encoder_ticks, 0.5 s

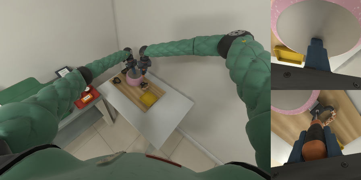R joints 84 18 -114 78 89 -63 -140, 850 -6 954, 0 0 -100, 35 -94 0, 29. L joints 59 14 -70 44 -94 83 73, 926 78 865, -28 -32 -90, 76 -65 -1, 0. Torso joints 912. Base. Head 5 53. Camera 140 6 1662, 59 5 -81, 8 -100 0
3005,2254,749,2934,3066,1328,459,29,2722,2209,1248,2546,975,2987,2876,0,912,0,0,2048,2101,2657

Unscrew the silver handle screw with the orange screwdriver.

3004,2251,751,2923,3069,1325,1080,0,2718,2206,1247,2538,972,2979,2871,0,913,0,0,2048,2100,2656
